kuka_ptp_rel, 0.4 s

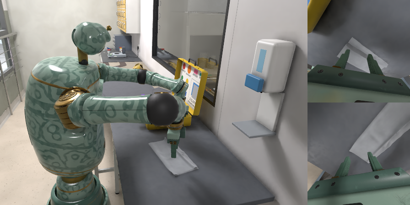R joints 118 37 -119 115 -110 76 -106, 460 -156 106, 7 3 -100, 36 93 5, 53. L joints 89 23 -82 86 121 -107 -43, 521 70 102, -8 -13 -99, 65 -75 5, 53. Torso joints 275. Base. Camera 223 -944 663, 16 91 -38, 99 -16 3

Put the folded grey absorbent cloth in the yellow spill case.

R: PTP_REL {A1 1.36, A2 -1.73, A3 -1.75, A4 5.09, A5 -4.18, A6 -1.03, A7 -4.62}
L: PTP_REL {A1 -0.09, A2 -5.39, A3 0.05, A4 -8.11, A5 2.24, A6 -4.50, A7 -9.35}
L: GRIP(56.5)
